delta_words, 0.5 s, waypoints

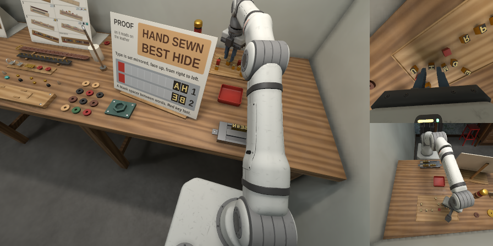R 226 491 740, 0 100 0, 72 0 -70, 26. Base. Camera 541, 0 83 56, 100 0 0

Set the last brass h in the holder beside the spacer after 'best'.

R right 1 down 23 tipaway 0 B500500500
